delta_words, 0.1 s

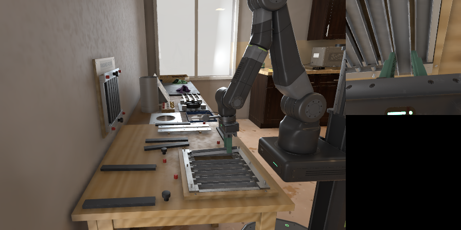R 223 411 853, 7 100 1, -4 0 100, 29. Base. Camera 464, -1 29 96, 100 3 0

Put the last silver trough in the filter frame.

R down 4 tipaway 0 close 29 B500500500
